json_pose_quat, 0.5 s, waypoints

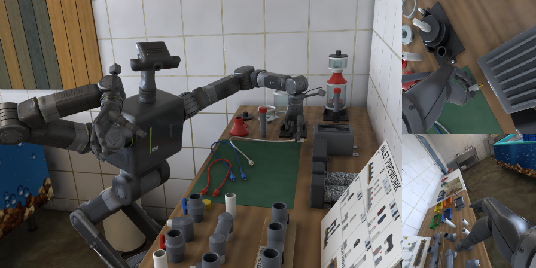R 364 -412 306, 87 -10 -49, -16 -99 -7, 96, tips 15 -12 123, 21 106 124, 4 106 125, -13 107 122, -28 104 102. L 491 409 45, 23 -51 -83, 38 -74 56, 8, tips 14 -35 124, 24 -58 126, 5 -58 125, -10 -42 56, -22 -41 51. Base. Camera 1102 -1052 669, -57 75 -35, 81 58 -7
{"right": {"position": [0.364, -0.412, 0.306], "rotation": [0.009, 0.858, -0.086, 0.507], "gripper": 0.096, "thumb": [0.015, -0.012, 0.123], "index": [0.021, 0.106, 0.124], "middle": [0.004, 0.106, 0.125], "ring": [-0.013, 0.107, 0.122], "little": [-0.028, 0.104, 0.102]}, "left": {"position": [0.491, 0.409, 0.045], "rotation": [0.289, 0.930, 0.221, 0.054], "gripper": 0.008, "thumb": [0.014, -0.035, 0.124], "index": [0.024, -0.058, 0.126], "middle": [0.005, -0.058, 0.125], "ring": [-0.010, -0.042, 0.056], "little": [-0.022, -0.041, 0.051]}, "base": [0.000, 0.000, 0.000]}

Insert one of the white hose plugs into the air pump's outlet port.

{"left": {"position": [0.521, 0.422, 0.046], "rotation": [0.287, 0.930, 0.224, 0.058], "gripper": 0.000, "thumb": [0.018, -0.061, 0.113], "index": [0.021, -0.044, 0.120], "middle": [0.005, -0.046, 0.119], "little": [-0.021, -0.041, 0.052]}}
